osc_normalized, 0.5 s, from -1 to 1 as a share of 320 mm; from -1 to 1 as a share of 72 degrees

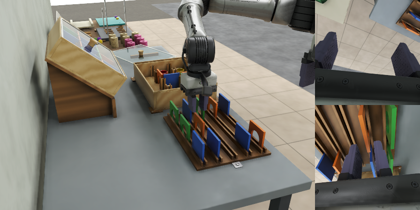R 485 -242 907, 0 0 -100, 97 -26 0, 24. L 436 107 1082, 0 0 -100, 0 -100 0, 94. Base. Camera 1001 388 1330, -45 -76 -46, -85 52 -2

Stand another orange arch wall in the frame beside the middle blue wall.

[0.011, 0.034, -0.018, 0.000, 0.000, 0.000, 0.49, 0.000, 0.000, 0.000, 0.000, 0.000, 0.000, -1.00, 0.000, 0.000, 0.000]
